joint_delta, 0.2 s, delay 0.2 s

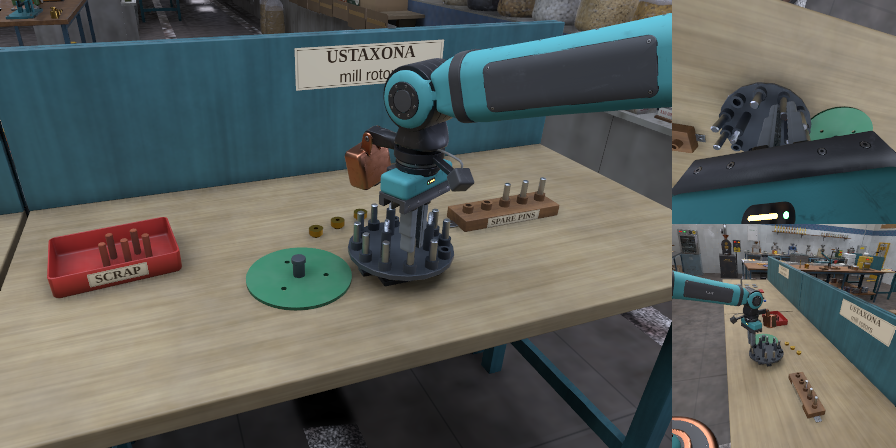R joints 7 -9 116 0 73 0, 547 -63 895, 0 0 -100, 12 99 0, 10. Base. Camera 225 545 1294, 53 -70 -48, -79 -61 0

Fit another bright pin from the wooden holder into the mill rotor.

R500504512500485500490 B500500500
